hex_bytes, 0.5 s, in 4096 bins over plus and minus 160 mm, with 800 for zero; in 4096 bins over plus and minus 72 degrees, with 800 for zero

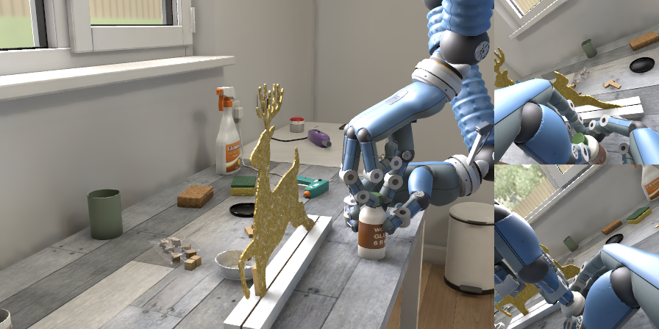R 244 369 1011, -57 39 -73, -79 1 62, 43, tips 27 41 197, 42 109 200, 11 110 199, -19 69 90. L 242 311 1001, 0 100 -1, 99 0 14, 15, tips 34 -53 198, 43 -100 201, 9 -88 197, -19 -69 90. Camera 441, 0 24 97, 100 1 0

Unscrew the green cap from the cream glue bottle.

800800800800800800D0E8008008008008008008008008008008008008037FD7E180C7FF83BBDB7BE94281B8026FC80F80C6D882580081B859
